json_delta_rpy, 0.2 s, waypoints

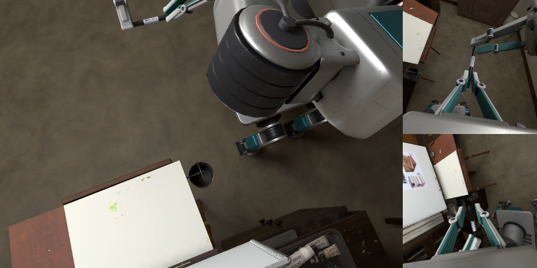R 499 -60 1112, 10 66 -74, -5 -74 -67, 31. L 394 -37 1111, 63 -15 -76, -9 -99 12, 9. Camera 490 405 1788, -8 -22 -97, -93 36 -1

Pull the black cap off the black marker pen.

{"right": {"position": {"x": 2.0, "y": 16.3, "z": -18.0}, "rotation": {"roll": -0.1, "pitch": -0.2, "yaw": 0.0}, "grip": 0.20}, "left": {"position": {"x": -0.2, "y": 0.1, "z": 0.1}, "grip": 0.00}}
